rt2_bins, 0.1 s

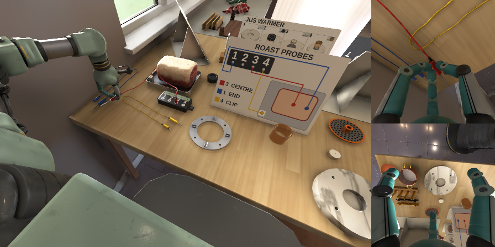R 334 -429 1123, 0 0 -100, 42 91 0, 142, tips 0 -82 147, 71 41 147, -71 41 147. L 454 551 937, 4 9 -100, -28 -96 -10, 8, tips 0 15 147, 8 -7 145, -8 -7 144. Base. Head 25 51. Camera 93 33 1416, 57 27 -78, 43 -90 0

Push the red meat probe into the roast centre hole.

0 128 128 128 128 128 128 0 128 128 128 128 128 128 128 128 128 129 129 141 139 130 100 255 128 128 128 128 128 128 128 128 128 128 128 128 128 128
